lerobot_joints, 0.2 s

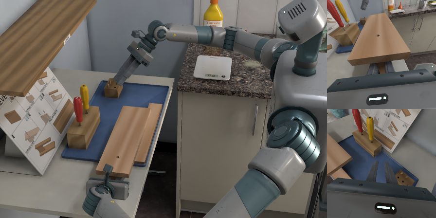R joints 59 58 -50 98 -100 60 -6, 733 -328 143, 55 44 -71, 62 -79 0, 25. L joints 49 46 -60 93 -58 52 -70, 610 104 31, 4 -91 -42, -100 -5 0, 18. Torso joints 741. Base. Camera 201 1258 1136, 17 -81 -56, -98 -21 0
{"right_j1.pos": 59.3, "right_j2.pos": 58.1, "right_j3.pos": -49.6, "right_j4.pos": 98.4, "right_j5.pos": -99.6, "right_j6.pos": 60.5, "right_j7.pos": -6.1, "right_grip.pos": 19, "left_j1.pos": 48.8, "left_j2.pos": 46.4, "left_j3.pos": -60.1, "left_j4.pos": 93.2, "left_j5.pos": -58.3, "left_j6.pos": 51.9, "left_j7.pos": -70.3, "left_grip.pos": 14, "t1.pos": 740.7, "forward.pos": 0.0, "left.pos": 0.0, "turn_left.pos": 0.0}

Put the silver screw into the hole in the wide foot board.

{"right_j1.pos": 57.9, "right_j2.pos": 60.0, "right_j3.pos": -49.2, "right_j4.pos": 94.3, "right_j5.pos": -105.6, "right_j6.pos": 58.0, "right_j7.pos": 0.7, "right_grip.pos": 19, "left_j1.pos": 48.8, "left_j2.pos": 46.3, "left_j3.pos": -60.3, "left_j4.pos": 93.1, "left_j5.pos": -58.4, "left_j6.pos": 52.0, "left_j7.pos": -70.3, "left_grip.pos": 0, "t1.pos": 740.6, "forward.pos": 0.0, "left.pos": 0.2, "turn_left.pos": 0.0}
